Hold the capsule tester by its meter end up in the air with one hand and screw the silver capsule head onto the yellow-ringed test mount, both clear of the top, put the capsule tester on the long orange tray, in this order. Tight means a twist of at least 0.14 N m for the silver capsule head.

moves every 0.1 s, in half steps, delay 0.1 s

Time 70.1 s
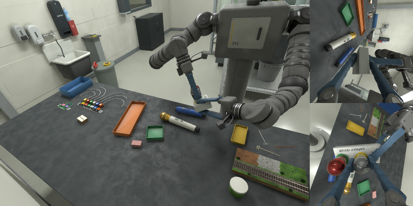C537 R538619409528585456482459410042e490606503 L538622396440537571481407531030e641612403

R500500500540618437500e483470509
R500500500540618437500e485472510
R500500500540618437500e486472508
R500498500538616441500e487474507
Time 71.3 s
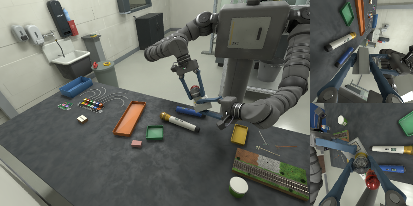C537 R538619409528585456420546539042e484594506 L538622396440536571481407531030e640612403

R500500500516546475500
R500500500499498502500
hold
hold
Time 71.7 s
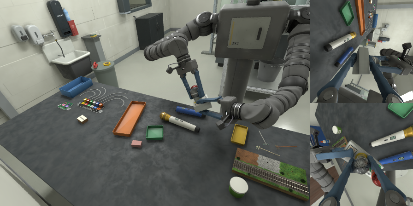C537 R538619409528585456440551561042e483593506 L538622397440536572480407531030e640612403

hold
hold
R502498501503506495490
R502498501505516491500
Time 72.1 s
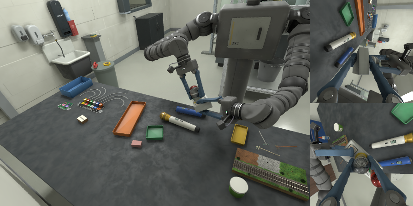C537 R538619409527585455433550554042e483594506 L538622396440536571481407531030e641612403

R500498500508524486500
R500500500508524486500
R500500500506518490500
hold
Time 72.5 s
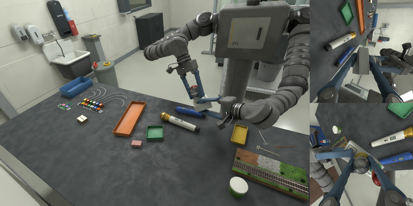C537 R538619409528585456442552563041e483593506 L538622397441536572480407531030e640611402

hold
hold
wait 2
L500500500500500500532
hold
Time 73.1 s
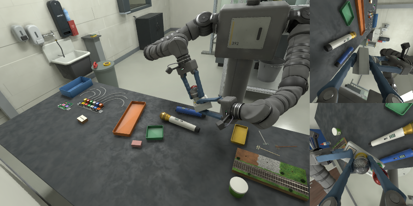C537 R538619409528585456445552565041e483593507 L538622397441536572480407531030e640611402

hold
R500498500
hold
hold
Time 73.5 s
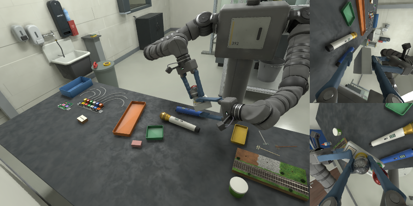C537 R538618409528585455445553565041e483593507 L538623396441537572480407532059e640611402

R493506501504500500500 L500492500
R478508506506502501500 L507488492
R449512513510504503500 L522478478
R417514522512506507500 L540474461
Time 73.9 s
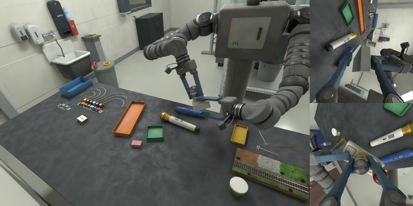C537 R536619409527586456445551566041e483593507 L539622395441537572480407531062e640611402

R390514528516506509500e489476540 L557466447
R376516534517506510500 L569458442
R368518536518506508500 L574452445
R367520538518508508500 L576452453500500500500
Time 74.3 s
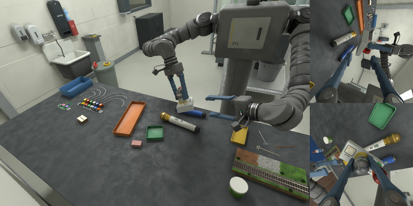C537 R517622414522590463446543572041e481589514 L548616387440537572480407531062e646608397

R364520539519508511500 L565456465
R365520537519508511500 L550468475
R365518537519508511500 L531480485
R365518537519508511500
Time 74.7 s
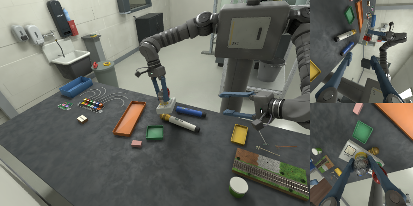C537 R494626420515595473447531579041e479584519 L559609381440537571480407531062e655605392

R367518538519508511500
R367518538519508511500e499498486
R367518538519508511500
R367518538519508511500
